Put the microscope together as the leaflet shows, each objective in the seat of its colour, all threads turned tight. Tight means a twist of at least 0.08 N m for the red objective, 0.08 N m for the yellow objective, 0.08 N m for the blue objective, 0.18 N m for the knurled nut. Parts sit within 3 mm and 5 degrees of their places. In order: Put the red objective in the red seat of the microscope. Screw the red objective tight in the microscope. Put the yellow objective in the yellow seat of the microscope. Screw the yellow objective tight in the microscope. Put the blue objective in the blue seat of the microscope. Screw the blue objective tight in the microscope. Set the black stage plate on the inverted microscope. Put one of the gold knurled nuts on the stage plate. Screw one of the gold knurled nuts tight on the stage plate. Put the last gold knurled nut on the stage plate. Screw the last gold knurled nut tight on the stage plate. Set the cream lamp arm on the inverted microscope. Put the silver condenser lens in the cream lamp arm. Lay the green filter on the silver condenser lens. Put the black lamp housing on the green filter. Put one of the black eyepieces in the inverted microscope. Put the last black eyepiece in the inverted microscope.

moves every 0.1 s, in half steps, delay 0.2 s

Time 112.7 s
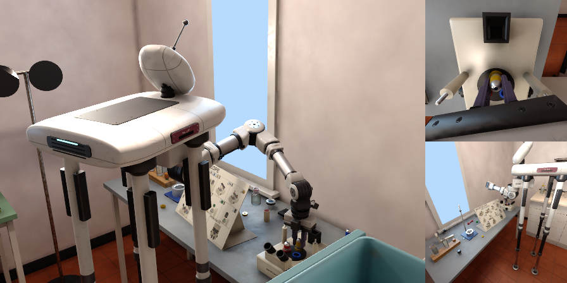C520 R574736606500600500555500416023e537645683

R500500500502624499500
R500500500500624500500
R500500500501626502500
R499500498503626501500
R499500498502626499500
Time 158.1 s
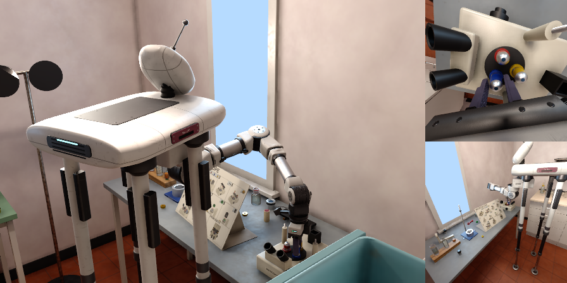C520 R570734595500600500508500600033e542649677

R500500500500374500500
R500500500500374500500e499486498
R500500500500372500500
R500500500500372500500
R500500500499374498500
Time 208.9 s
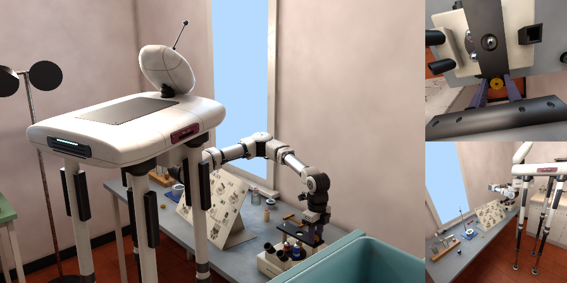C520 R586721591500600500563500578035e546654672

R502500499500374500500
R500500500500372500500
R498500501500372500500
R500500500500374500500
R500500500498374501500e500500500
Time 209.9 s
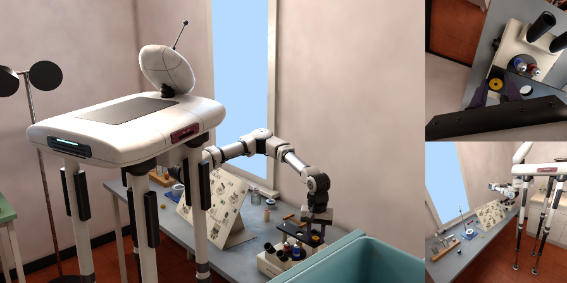C520 R586721591500600500400500497035e546650671

R500500500500372500500
R500500500500372500500
R500500500500374500500
R500500500500374500500
R500500500500374500500
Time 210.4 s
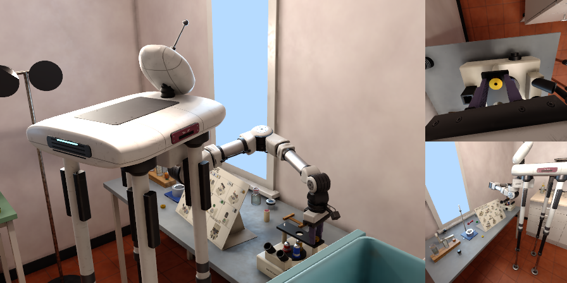C520 R586721591500600500457500410035e545646671

R500498500500374500500
R500498500500374500500
R500500500500372500500
R500500500500372500500
R500500500500374500500
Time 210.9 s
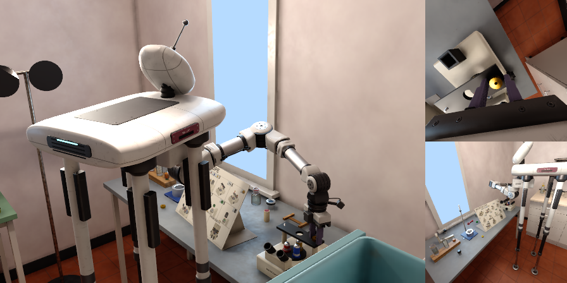C520 R586721591500600500560500420035e545642669

R500500500500374500500
R501500502500382500485
R500500500500422500500
R500500500500466500500
hold
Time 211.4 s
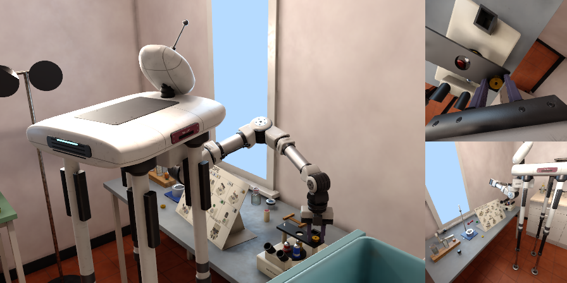C520 R586721591500600500600500505028e544636667

R500500500500508500500
R500500500500550500500
R500500500500594500493
R499500498500620500500
R499500498500626500504
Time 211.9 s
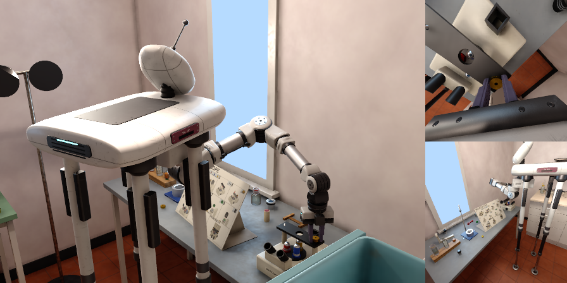C520 R586721591500600500597500477025e545638668

R499500498500628500500
R499500498500628500500
R499500498500626500500
R499500498500626500500
R499500498500626500500
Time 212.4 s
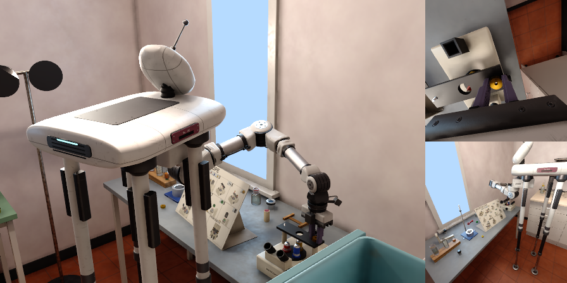C520 R586721591500600500535500406025e545643670

R499500498500628500500
R499500498500628500500
R499500498500628500500
R499500498500626500500
R499500498500626500500
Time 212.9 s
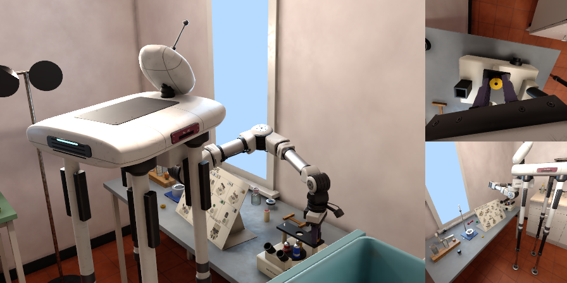C520 R586721591500600500425500433025e545647671

R499500498500626500500
R499500498500628500500
R499500498500628500500
R499500498500628500500
R499500498500626500500
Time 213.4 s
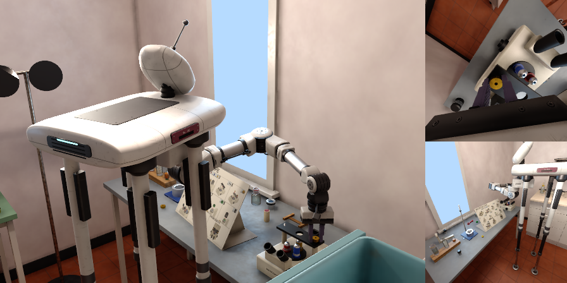C520 R586721591500600500407500536025e546651672

R499500498500626500500
R499500498500626500500
R499500498500628500500
R499500498500628500500
R499500498500628500500
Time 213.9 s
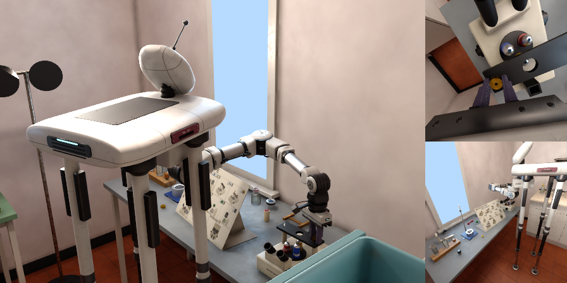C520 R586722591500600500488500599025e546653672

R499500498500626500500
R499500498500618500500
R499500498500578500500
R499500498500534500500
hold
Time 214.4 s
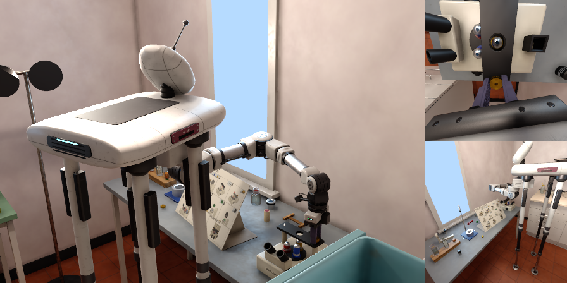C520 R586722592500600500573500568025e546655672

hold
R499500498500500500510
hold
hold
hold
R500500500500490500500
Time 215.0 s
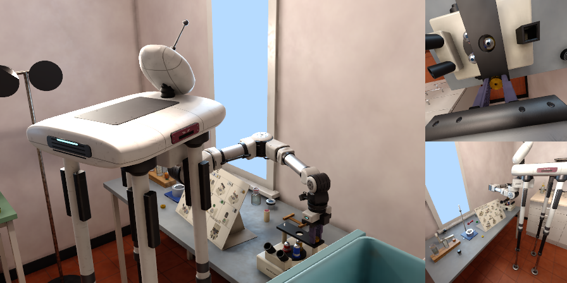C520 R586722591500600500578500562035e546655672

R500500500500450500500
R500500500500406500500
R500500500500380500500
R500500500500376500500
R500500500500374500500
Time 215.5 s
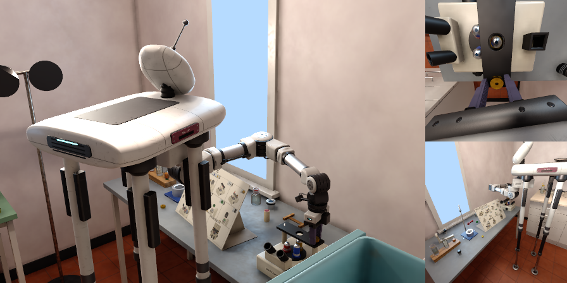C520 R586722591500600500536500593035e546654672

R500500500500374500500e500500500
R500500500500374500500
R500502500500374500500
R501500502500374500500
R500500500500374500500
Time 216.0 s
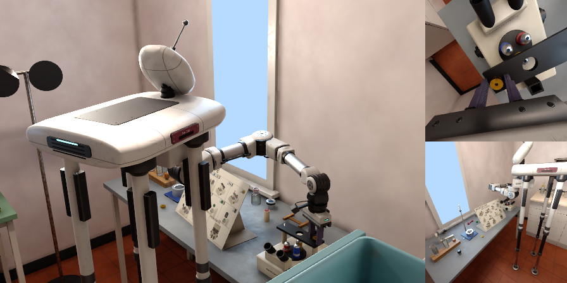C520 R586722591500600500443500582035e546653672

R500500500500374500500
R500500500499376498500
R500500500499376498500
R500500500500374500500
R500500500498374501500
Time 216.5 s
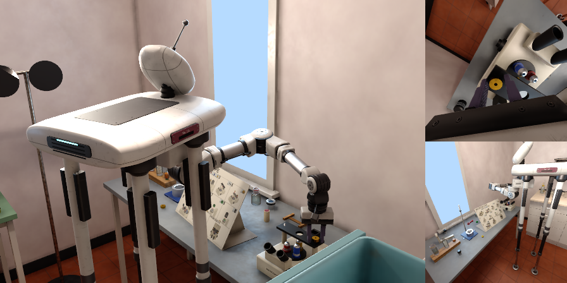C520 R586722591500600500403500478035e546650671

R502500499500374500500
R500498500500374500500
R500498500500374500500
R500500500500374500500
R500502500500374500500
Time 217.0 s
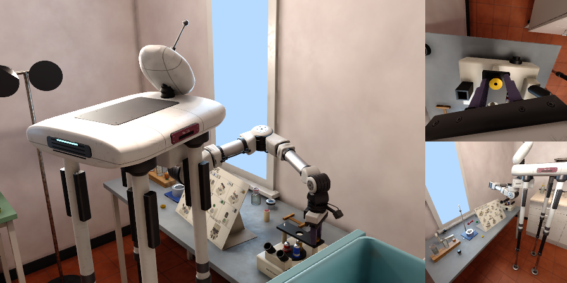C520 R586721591500600500464500407035e545646670

R500500500500374500500
R500500500500382500480
R500500500500424500500
R500500500500468500500
hold
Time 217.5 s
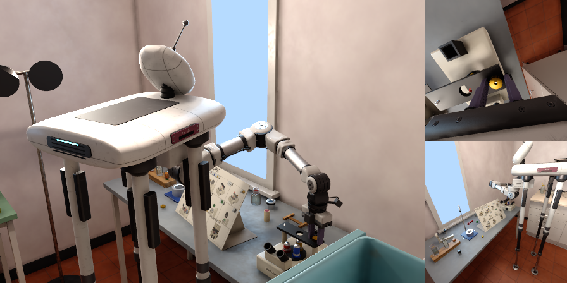C520 R586722591500600500563500422035e545642669

hold
hold
R500500500500508500500
R500500500500546500500
R500500500500588500500
R500500500500612500500
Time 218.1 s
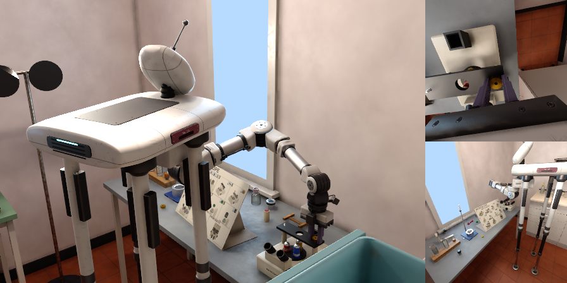C520 R586722591500600500564500423025e545642669

R500500500500618500500
R500500500500618500500
R502500499500618500500
R501500497500618500500
R501500497500620500500
